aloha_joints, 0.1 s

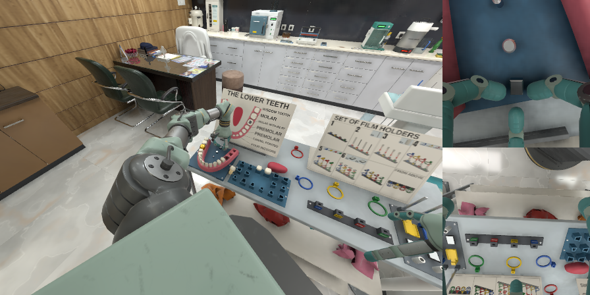R joints 92 33 -81 114 -126 121 130, 436 -120 256, 0 0 -100, 0 100 0, 142, tips 0 -82 147, 71 41 147, -71 41 147. L joints 48 57 -51 51 -138 108 85, 438 570 4, -17 -11 -98, -67 74 3, 26, tips 0 22 133, 18 -11 133, -18 -10 132. Torso joints 453. Base. Head 54 46. Camera 73 68 647, 40 56 -72, 81 -58 0
[0.844, 0.996, -0.898, 0.882, -2.406, 1.879, 1.486, 0.18, 0.000, 0.022, 0.133, 0.018, -0.011, 0.133, -0.018, -0.010, 0.132, 1.606, 0.572, -1.421, 1.993, -2.201, 2.116, 2.276, 1.00, 0.000, -0.082, 0.147, 0.071, 0.041, 0.147, -0.071, 0.041, 0.147, 0.453, 0.000, 0.000, 0.000, 0.951, 0.802]

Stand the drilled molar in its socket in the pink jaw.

[0.851, 1.009, -0.902, 0.904, -2.407, 1.895, 1.491, 0.18, 0.000, 0.021, 0.133, 0.018, -0.010, 0.133, -0.018, -0.010, 0.132, 1.606, 0.572, -1.421, 1.993, -2.201, 2.116, 2.276, 1.00, 0.000, -0.082, 0.147, 0.071, 0.041, 0.147, -0.071, 0.041, 0.147, 0.453, 0.000, 0.000, 0.000, 0.950, 0.802]
